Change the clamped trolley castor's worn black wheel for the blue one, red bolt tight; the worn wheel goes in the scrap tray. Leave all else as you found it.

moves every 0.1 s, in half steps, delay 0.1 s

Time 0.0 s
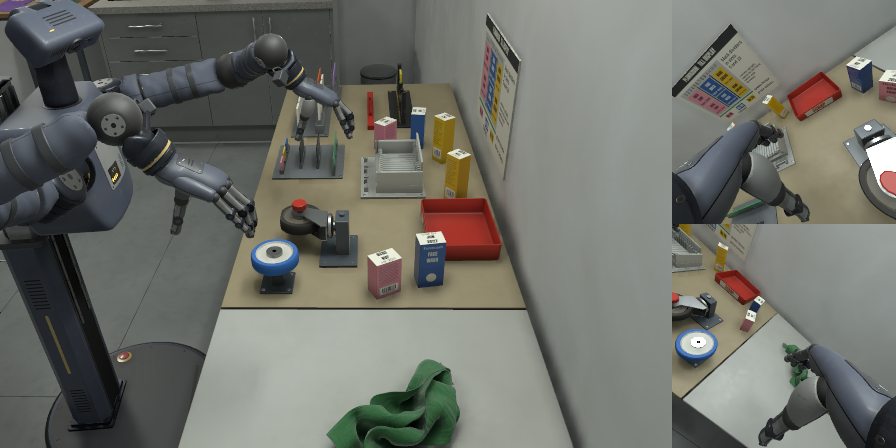C533 R450627446500600500600500507096t515488623i521606624m504606625r487607622l472604602e354605420 L491643563500600500400500493096t515512623i521394624m504394625r487393622l472396602e432626628

hold
B504500495
B515500481
B528499462
R508504496 L509506494 B539498447
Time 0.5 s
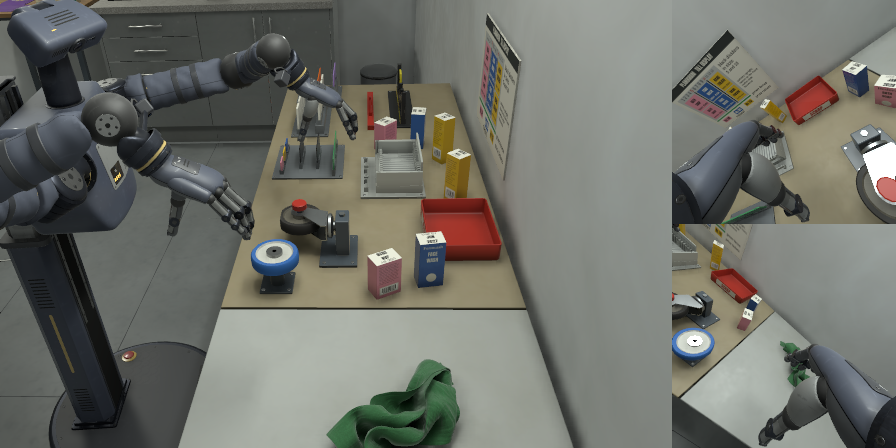C533 R449627441500600500600500502096t515488623i521606624m504606625r487607622l472604602e353605420 L497643555500600500400500498096t515512623i521394624m504394625r487393622l472396602e443626623

R508506493 L509506492 B546498440
B547497440
B543498444
B534498456
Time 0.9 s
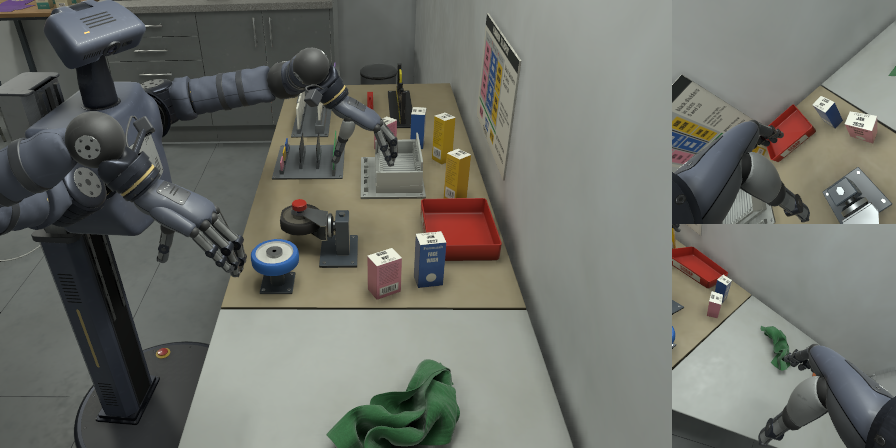C533 R449628423500600500599500485096t515488623i521606624m504606625r487607622l472604602e349605419 L515644528500600500401500515096t515512623i521394624m504394625r487393622l472396602e467626607

B522499472
hold
R495496506 L496496509
hold
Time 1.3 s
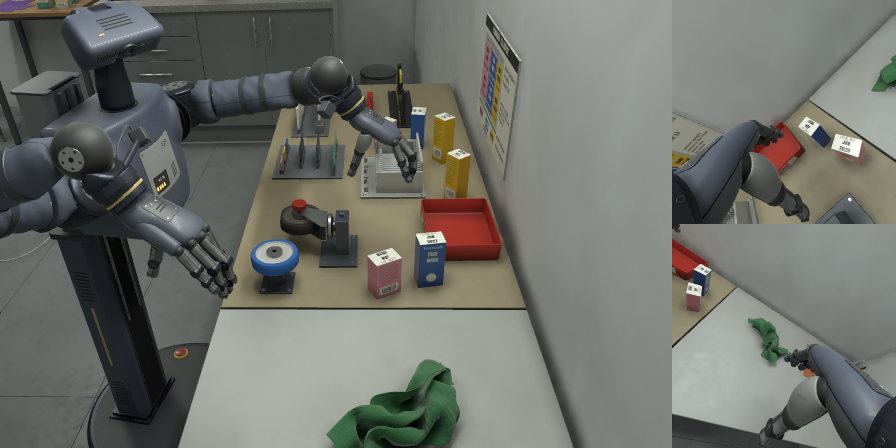C533 R447628416500600500598500478096t515488623i521606624m504606625r487607622l472604602e348605419 L521644516500600500402500521096t515512623i521394624m504394625r487393622l472396602e482626596

L498498503
hold
hold
hold
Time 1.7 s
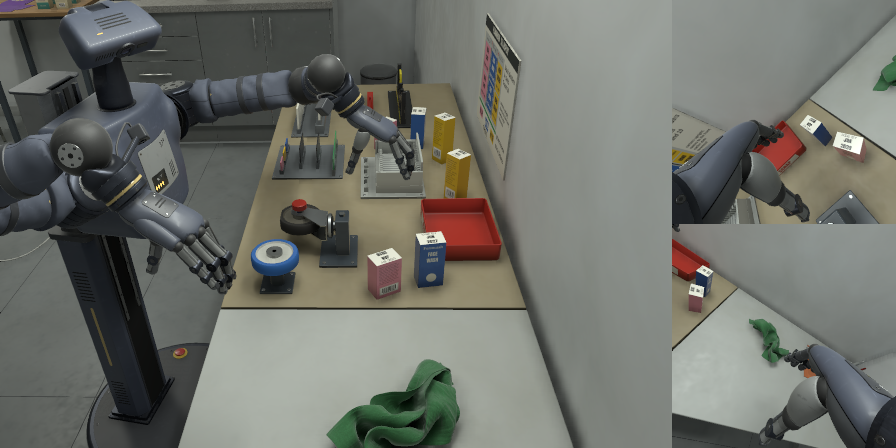C533 R447628417500600500598500479096t515488623i521606624m504606625r487607622l472604602e348605419 L520643517500600500402500521096t515512623i521394624m504394625r487393622l472396602e482626596

hold
hold
hold
hold
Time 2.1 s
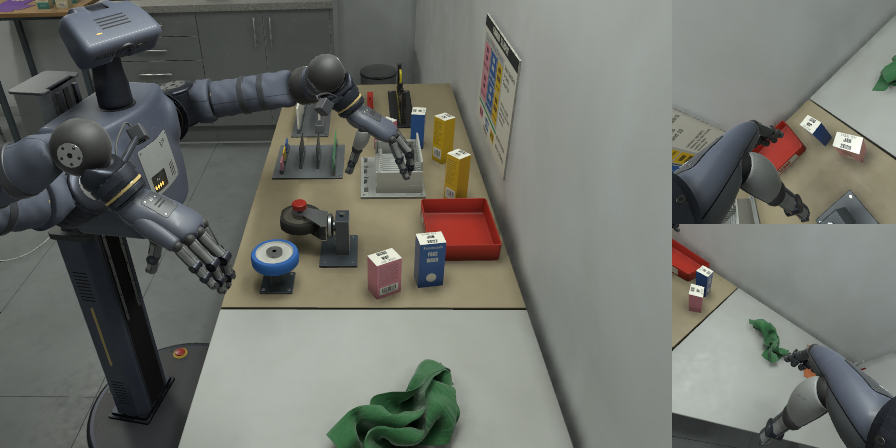C533 R447627417500600500598500478096t515488623i521606624m504606625r487607622l472604602e348605419 L520643517500600500402500521096t515512623i521394624m504394625r487393622l472396602e482626596

Rr500498500
Ri501500500m501500500r500475500l501490505
Ri502500500m502500500r501445484l504460505
Rr502440459l507438484
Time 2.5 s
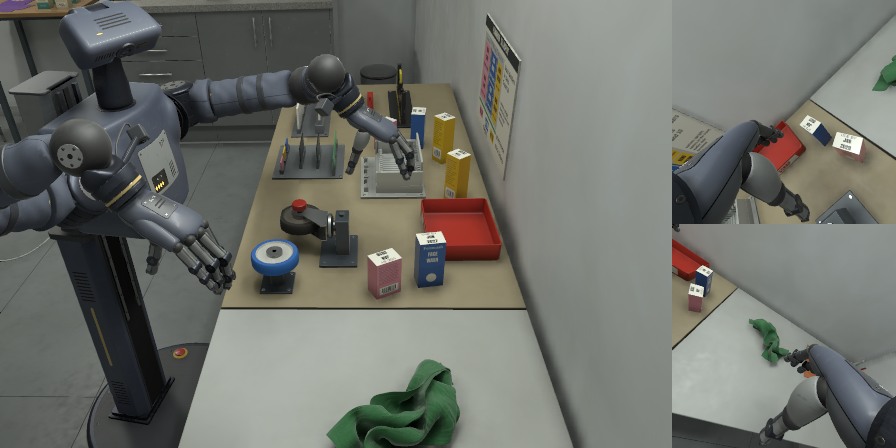C533 R447628417500600500598500478096t515488623i522605624m504606625r487592622l472599605e348605419 L520643517500600500402500521096t515512623i521394624m504394625r487393622l472396602e482626596

Ri502500500r502461446l506447457
Rr501486461l503474456
Rl500497472
Rr501500495l500500492
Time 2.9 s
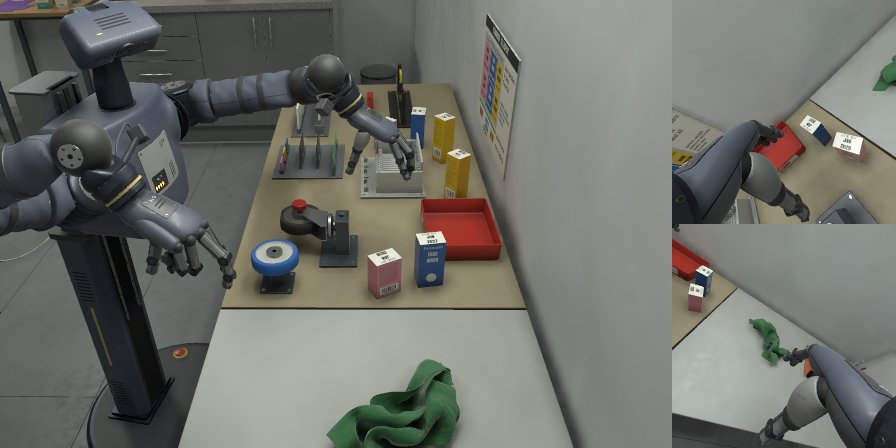C533 R447628417500600500598500478096t515488623i524605624m506606625r489540569l479538566e348605419 L520643517500600500402500521096t515512623i521394624m504394625r487393622l472396602e482626596

Rl501500498
Rl501500498 Lt500504499i500495498m500498499
Lt498512494i500491495m500491495r500495497l500498499
Lt501519489i500480487m500483489r500487492l499491494
Lt501519487i500480485m500482487r500483489l499487490
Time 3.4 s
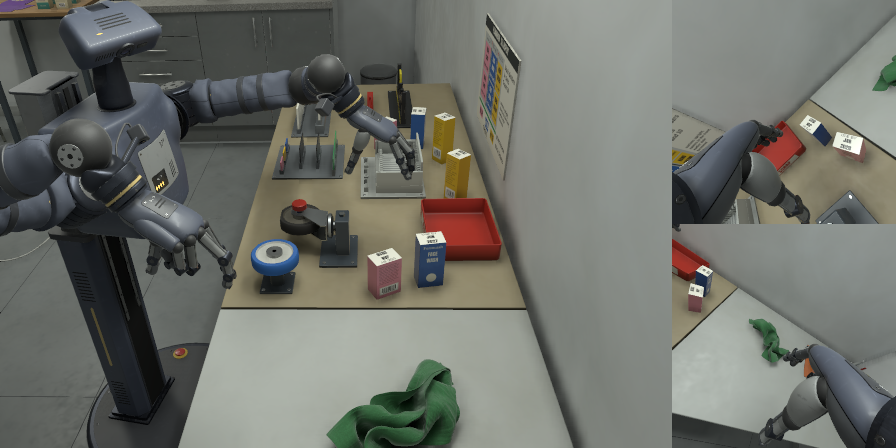C533 R447628417500600500598500478096t515488623i524605624m506606625r490540566l479539561e348605419 L520643517500600500402500521096t515516621i521391623m504391624r487392621l472395602e482626596

Lt502514489r500483487l498482483
Lt499507493i500493492m500491492l498487487
Lt501503497r500493494
Lt499501499r500496497l499497497
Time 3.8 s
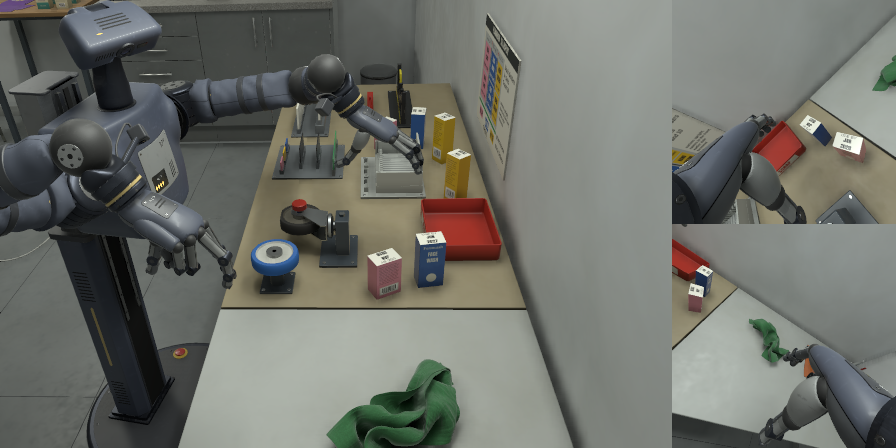C533 R447628417500600500598500478096t515488623i524605624m506606625r490540566l479539560e348605419 L520643517500600500402500521096t516536608i521371608m504373611r487373607l470378587e482626596

Lt500500499
Re511524486 Ll500499499
Re519546475
Re522550474
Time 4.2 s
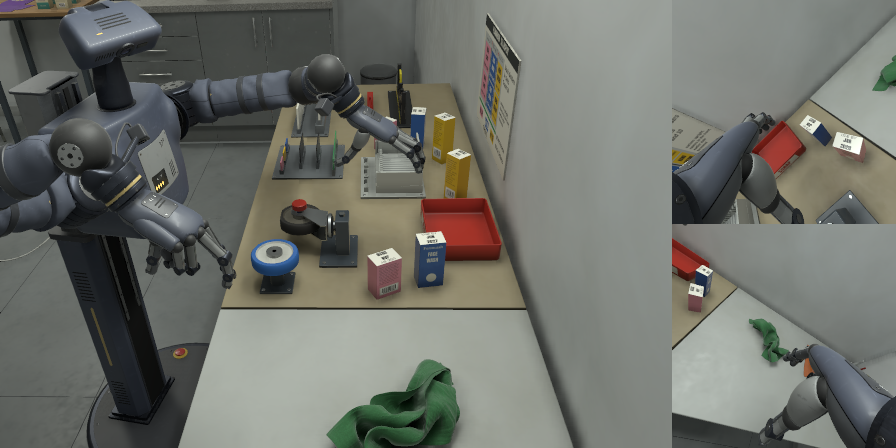C533 R447627417500600500598500478096t515488623i524605624m506606625r490540566l479539560e350610417 L520643517500600500402500521096t515536606i521371607m504370608r487369604l469376584e482626596

Re525546477
R499506502t500508501i500489501m500492500e522542481 L497498508500498500500
R499518502t500512501i500485501m500488500e513538487 L489496517500496500500
R498532499t500512501i500487500m500488500e511554486 L484494528500494500500
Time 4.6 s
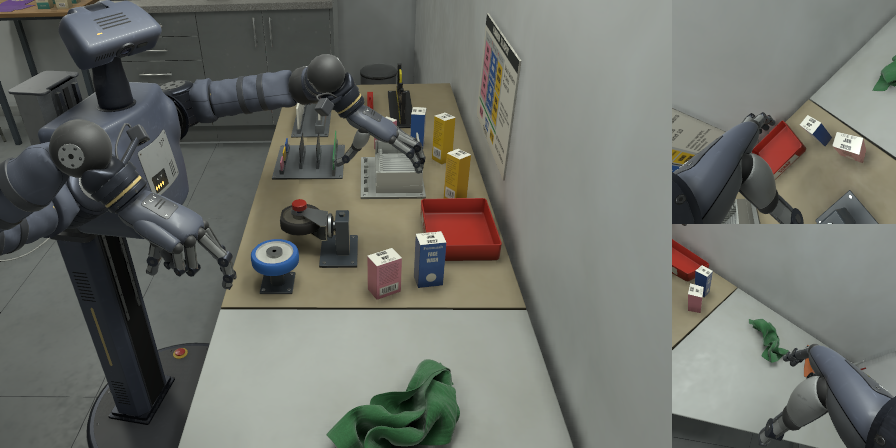C533 R447628416500600500598500478096t515489623i524603625m506605625r490540566l479539560e353618413 L520643517500600500402500521096t515536606i521371607m504370608r487369604l469375583e482626596

R499542502t500512500i500489500m500488500e508550489 L479492537500492500500
R503546502t500513500i500489500m500488500e486514502 L477490540500492500500
R502558501t500512500i500494500m500488500e461482515 L471488551500490500500e495478546
R498582503t500505500i500495500m500495500 L460482572500484500500e485452572
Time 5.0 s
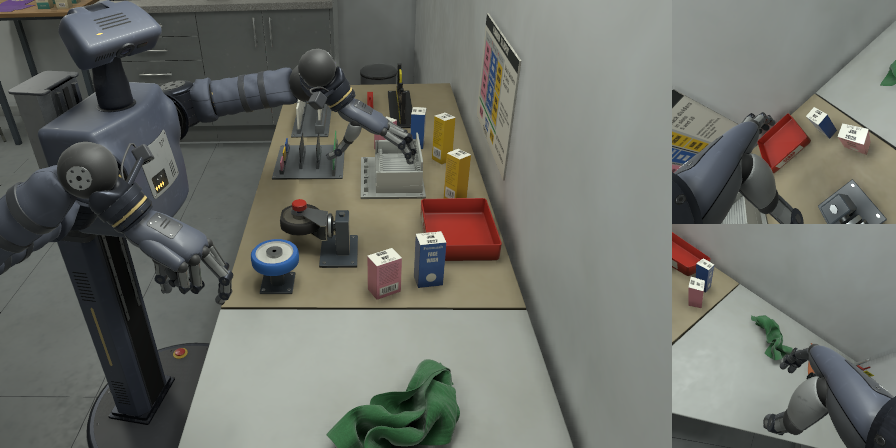C533 R448638416500600500598500478062t515508624i524583625m506586625r490540566l479539560e351624413 L515641526500600500401500515096t515536606i521371607m504370608r487369604l469375583e482624606

R496596505t500499500i500499500 L450478588500480500500e476440587
R498598506500502500500t500506500i500495500m500497500l500500499 L447478593502480501500e466434587
R504588518500506500500t500501500i500499500m501498500 L447480593500480503500e456434587
R509566537500510500500t500506500i500497500m500497500 L448480591500480503500e447436586
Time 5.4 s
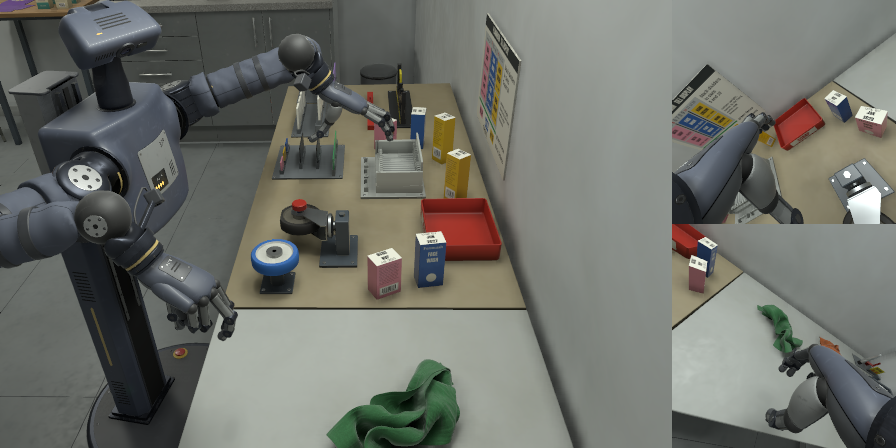C533 R447657417500600500598500478056t515511624i524581625m506583625r490540566l479539560e345620416 L505637542501600500400501502096t515536606i521371607m504370608r487369604l469375583e477614620

R515542559500514500500t500499500i500501500m500499500 L447480593502480501500e438438581
R521518584500520500500 L447478593502480501500e432446579
R524500597500526500500 L448478591500480503500e433462575
R526494595500528500500i500501500 L452480586500482503500e432470569
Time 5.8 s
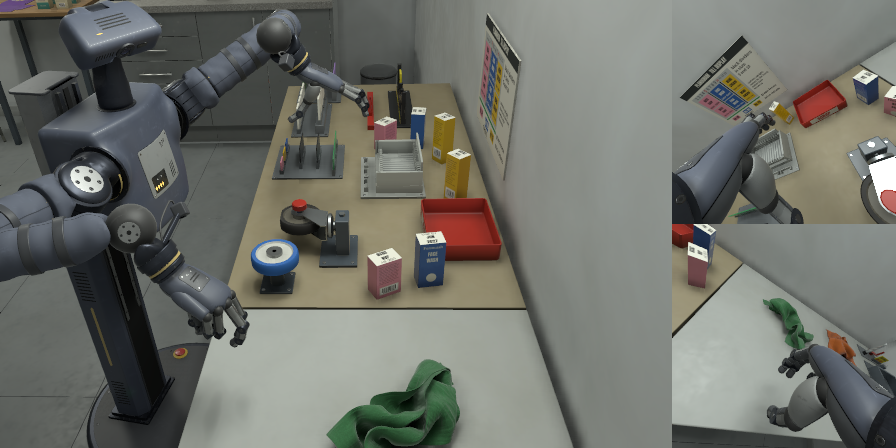C533 R450667430500600500595501468051t515514624i524579625m506580625r490540566l479539559e350624413 L493633563501600500401501486096t515536606i521371607m504370608r487369604l469375583e463601639

R527494593500526500500e660624479 L453482585502482501500e427476565
R527492596500526500500e679590503 L452480586502480501500e426486564
R526488601499526502500e680542521 L452480586502480501500e432500559
R522490590499522502500e648494527 L459484574502484501500e452512549
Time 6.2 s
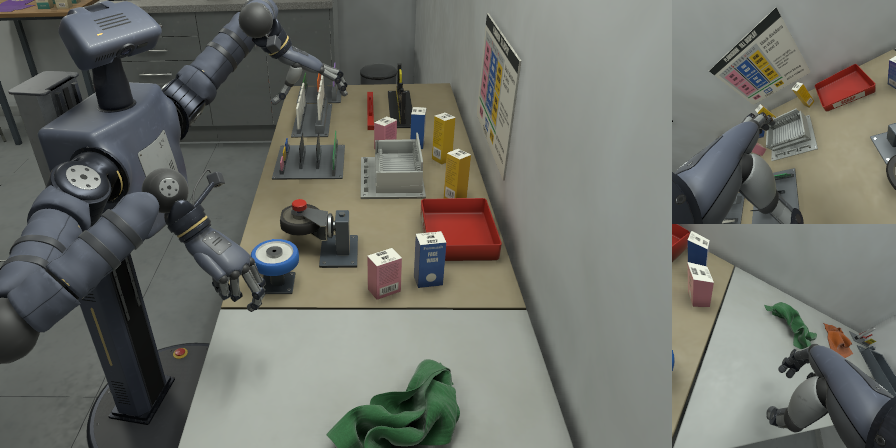C533 R456666451501600501586500449052t515513624i524580625m506580625r490540566l479539559e383647408 L482629582500600500404500472096t515536606i521371607m504370608r487369604l469375583e447596654

R520492576499518502500e605448524 L468486559502488501500e468518536
R519494567502518501500e582418525 L472486549502490501500e473518529
R519494577502522501500e590398541 L474488543502490501500
R523492595500526500500e606390566 L476492537500492500500
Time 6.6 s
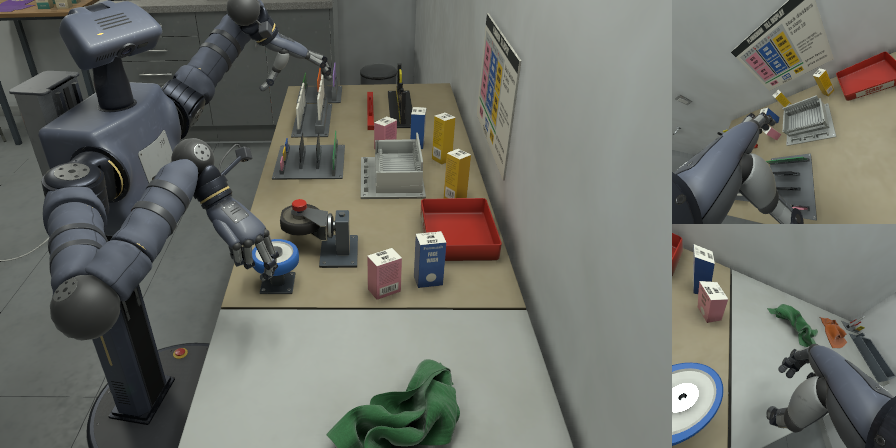C533 R461664469500600500577500436052t515513624i524580625m506580625r490540566l479539559e409638415 L474626596500600500408500462096t515536606i521371607m504370608r487369604l469375583e438600663

R527490603499528502500e608396590 L488496526500494500500
R528490605500528500500e595410600 L497498513
R527492603500528500500e580416609
R525492602502526501500e563416619
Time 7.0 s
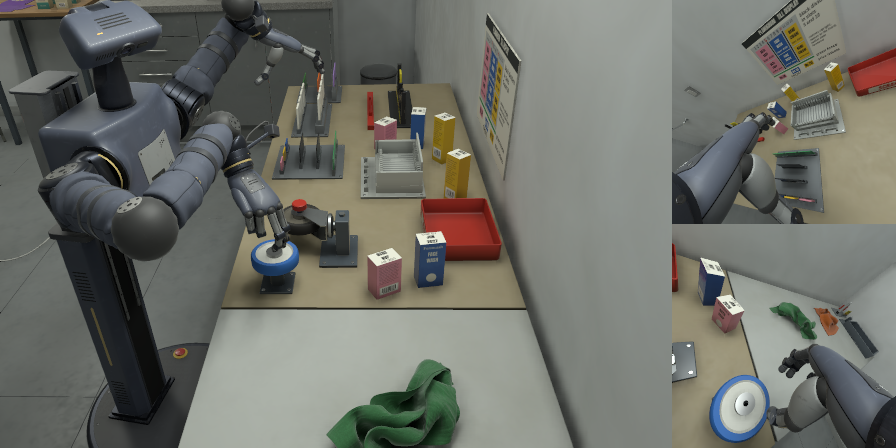C533 R467662494500600499560499420052t515513624i524580625m506580625r490540566l479539559e436611440 L471625602500600500410500457096t515536606i521371607m504370608r487369604l469375583e435602666

R526490605503526500500e544416624
R526490605501528498500e534434627 L499500502
R525492602500526500500e535468619
R524496597500524500500e533494608
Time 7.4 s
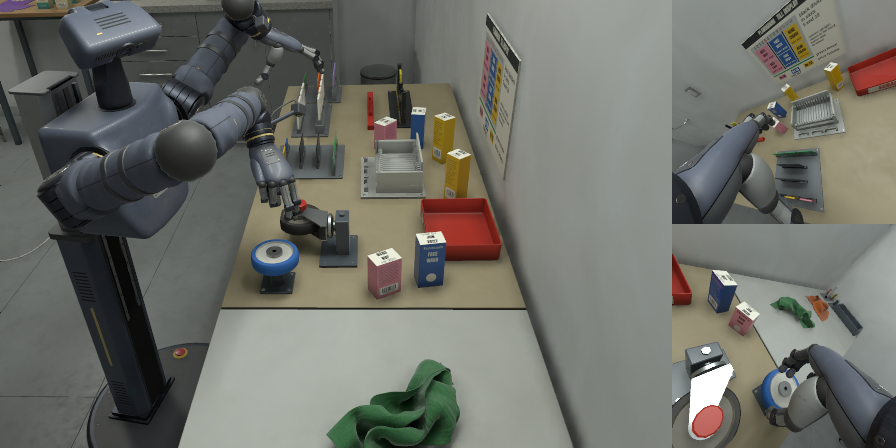C533 R472660517500600499542499409052t515513624i524580625m506580625r490540566l479539559e445597468 L471625602500600500410500457096t515536606i521371607m504370608r487369604l469375583e435602666

R520502576503520500500
R513508555503514500500
R507512533501508498500
R503512515500504500500
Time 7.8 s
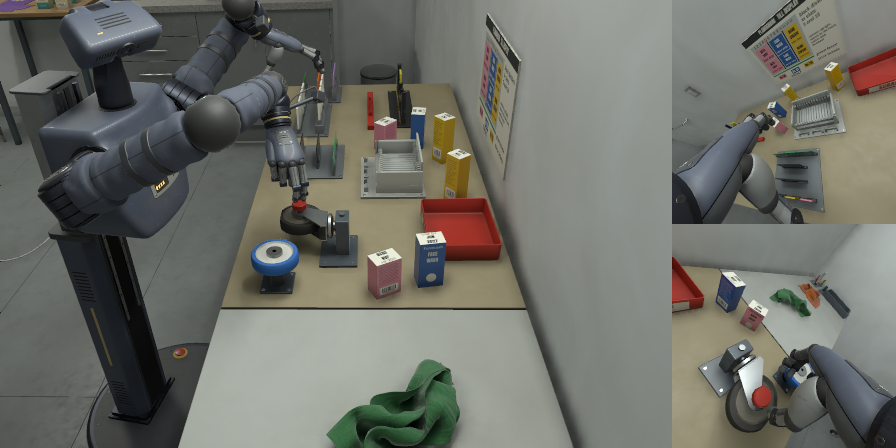C533 R476661533500600500529500404052t515513624i524580625m506580625r490540566l479539559e449599482 L471624602500600500410500457096t515536606i521371607m504370608r487369604l469375583e435602666

hold
hold
R500502497
hold
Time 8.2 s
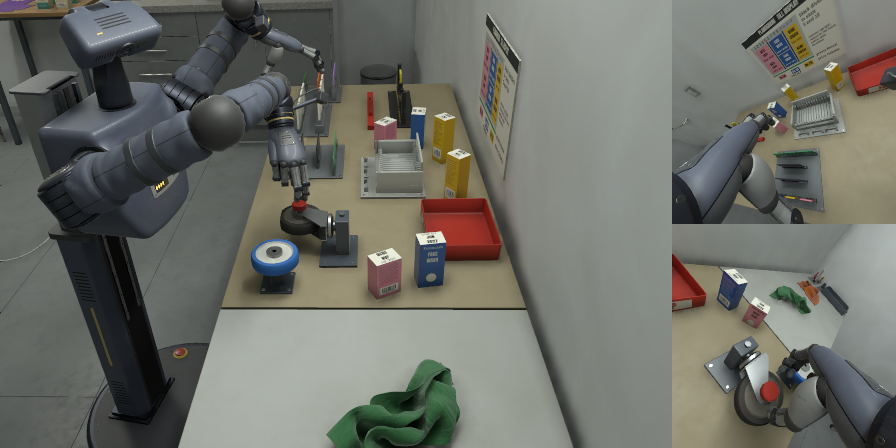C533 R477662534500600500528500404052t515513624i524580625m506580625r490540566l479539559e450600483 L471624602500600500410500457096t515536606i521371607m504370608r487369604l469375583e435602666

R500500500
hold
hold
R500506500t500503500i500497500m500497500
R500516500t500508499m500496499
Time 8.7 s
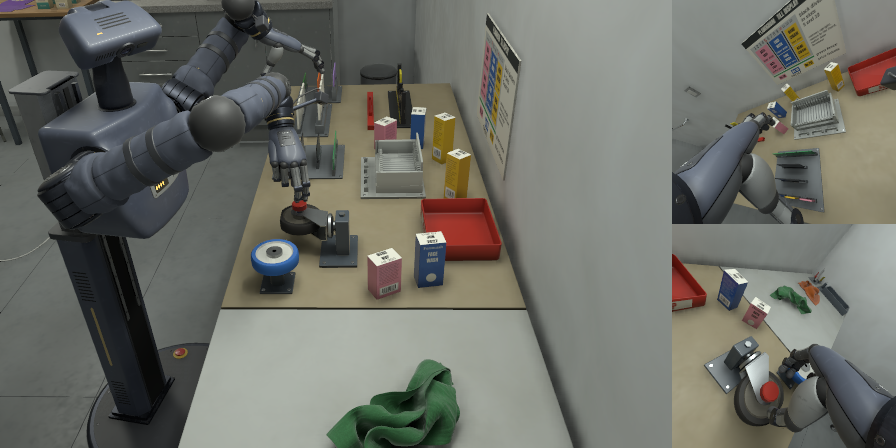C533 R477662534500600500528500404052t515513624i524580625m506580625r490540566l479539559e450600483 L471624602500600500410500457096t515536606i521371607m504370608r487369604l469375583e435602666

R501530498t500503500m500498500
R502536497t500509499i499495499m500495499r500500499
R502532497t500498500i500499500m500500501r499500500
R501524498i500501500m500501500e510522497
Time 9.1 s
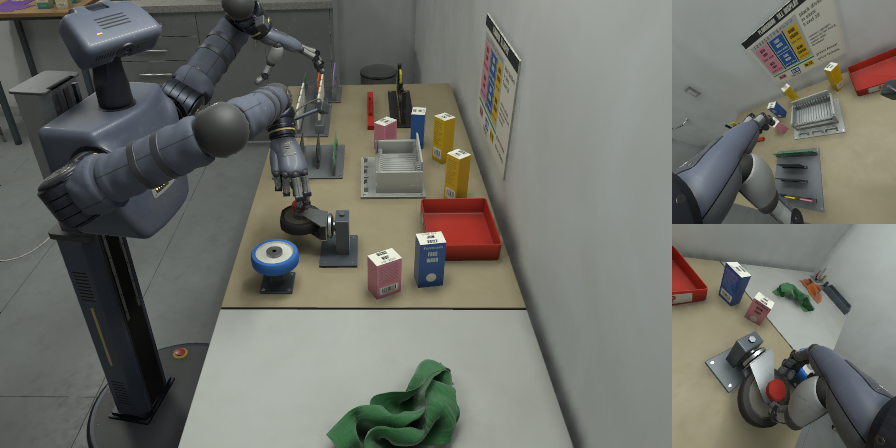C533 R477669533500600500528500404040t515520624i523575625m506575625r490540565l479539559e451603483 L471624602500600500410500457096t515536606i521371607m504370608r487369604l469375583e435602666

R498514499r500500501e507518498
Ri500501500
hold
R500498500t500504500i500496500m500496500
Rt500512500i500488500m500488500
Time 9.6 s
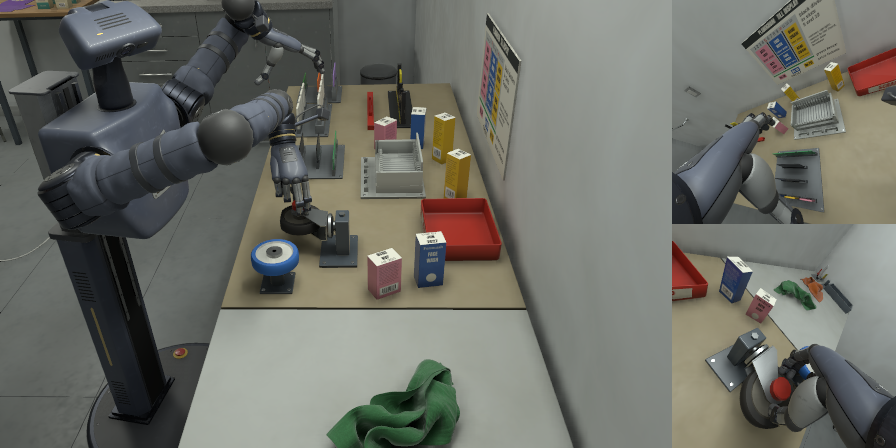C533 R477671533500600500528500404046t515517624i524577625m506577625r490540566l479539559e452606483 L471624602500600500410500457096t515536606i521371607m504370608r487369604l469375583e435602666

hold
Rt500510500i500489500m500489500
Rt500499500i500499500m501500500
Rt501511497i499495498m500495497r500500499
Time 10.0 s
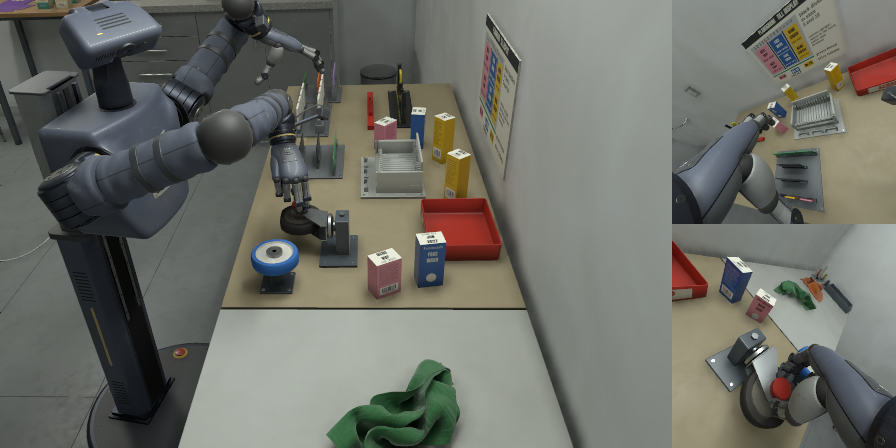C533 R477671533500600500528500404028t515524625i524567626m506567626r490540566l479539559e452606483 L471624602500600500410500457096t515536606i521371607m504370608r487369604l469375583e435602666

Rt502524492i498489496m500489495r500500497l501501498
Rt503533487i498484494m499484493
R500498500500498500500m499485494r500500497l501500497
R501498498500486500500t503532488i498483495m499484494r500500497l500500498
R501498498501474498500l500500498
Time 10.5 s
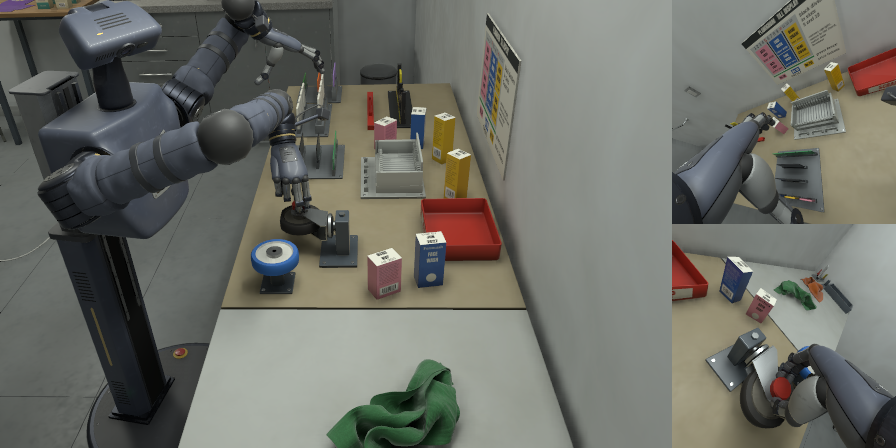C533 R477671534499600500528500404025t515527624i524566625m506567625r490540563l479539557e452606483 L471624602500600500410500457096t515536606i521371607m504370608r487369604l469375583e435602666

R501498498501466498500r500500497l500500498e487472487
R500500500500462500500e483464489
R502500501500460500500t499532487m501486494r500500497l500501498
R503500502500460500500
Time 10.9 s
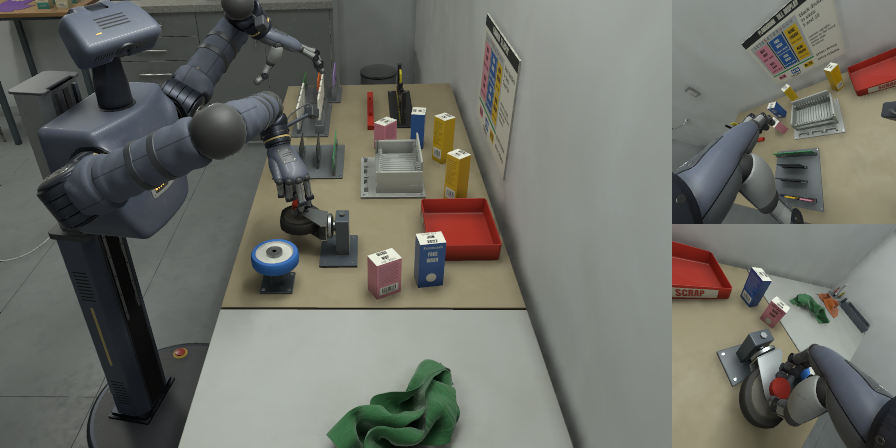C533 R477671533500600500550500413024t520526624i524566625m505564625r491540560l479539554e450602480 L471624601500600500409500457096t515536606i521371607m504370608r487369604l469375583e435602666

R503500502500460500500t495532487r500501498l500501498
R503500502500460500500t494532487r499501498l500501498
R503500502501474498500
hold
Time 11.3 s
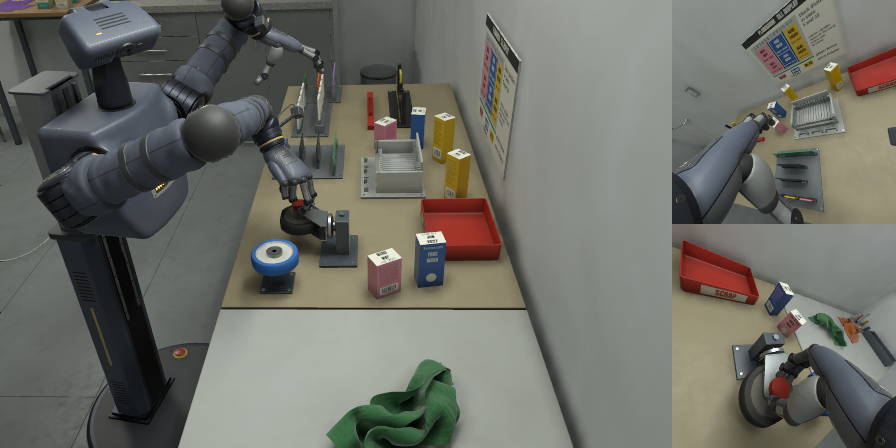C533 R477671533500600500572500431025t520526624i524566625m506565625r490541558l479541552e449601474 L471624601500600500409500457096t515536606i521371607m504370608r487369604l469375583e435602666

R502500501500498500500t497532488r500502499l500501499
hold
R500500497500494500500t502530489i497486495
R500500497500464500500t503527491i497488496m499486495
